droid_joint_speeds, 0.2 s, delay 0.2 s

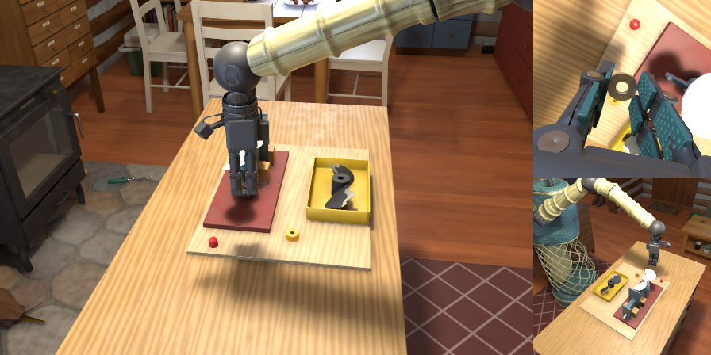R joints 126 -2 -22 64 22 -65 -17, 939 -363 170, 0 1 -100, -7 -100 -1, 30. Torso joints 598. Camera 1005 481 720, -11 -83 -54, -99 14 -2

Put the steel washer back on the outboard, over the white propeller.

[0.06, 0.21, -0.07, -0.21, -0.12, -0.24, -0.65, 1.00, 0.000]
